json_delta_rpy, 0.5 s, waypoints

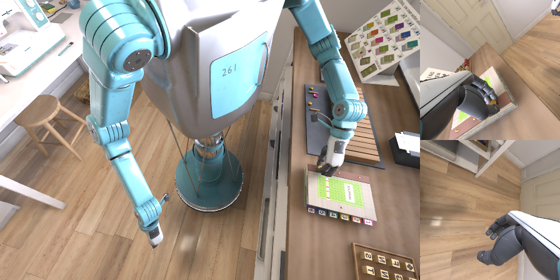R 145 -444 619, -51 -21 -84, 86 -24 -46, 40, tips 15 19 125, 21 74 125, 4 75 126. L 438 163 809, 0 1 -100, -64 77 1, 10, tips 16 -34 124, 24 -58 125, 7 -60 125. Base. Camera 396 -347 1464, -41 37 -84, 67 74 0

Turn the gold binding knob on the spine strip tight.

{"right": {"position": {"x": -0.3, "y": -0.3, "z": -0.2}, "thumb": {"thumb_x": 0.0, "thumb_y": -0.6, "thumb_z": 0.3}, "index": {"index_x": -0.1, "index_y": -0.3, "index_z": 0.7}, "middle": {"middle_x": 0.0, "middle_y": 0.2, "middle_z": 0.1}}, "left": {"position": {"x": 1.7, "y": 1.2, "z": 0.0}, "rotation": {"roll": -0.4, "pitch": 0.0, "yaw": -56.6}, "grip": 0.00, "thumb": {"thumb_x": 0.5, "thumb_y": -9.8, "thumb_z": -2.9}, "index": {"index_x": -0.7, "index_y": 4.2, "index_z": -1.7}, "middle": {"middle_x": -0.2, "middle_y": 4.6, "middle_z": -1.9}}, "base": {"forward": 0.0, "left": -0.1, "turn_left": 0.0}}
